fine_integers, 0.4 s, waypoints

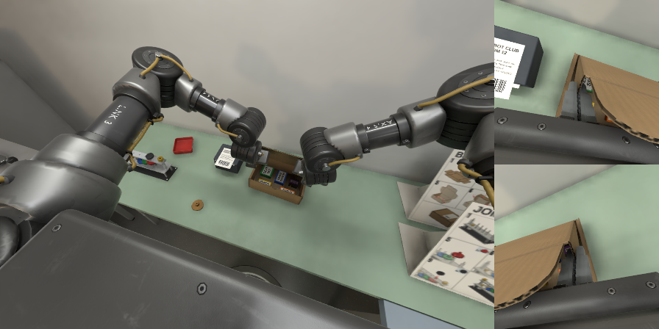R 541 -87 149, 57 -5 -82, -16 -99 -5, 2. L 559 116 148, 57 -4 -82, -1 -100 5, 2. Base. Camera 122 22 664, 60 19 -78, 30 -95 0
54141,-8657,14896,29801,-2661,9476,204,55879,11571,14784,29520,66,9309,205,0,0,0

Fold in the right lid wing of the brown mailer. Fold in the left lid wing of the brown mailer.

52783,-8500,12992,28768,-2520,12271,2505,54428,11717,12971,28326,-54,11985,13,-8,1,-4
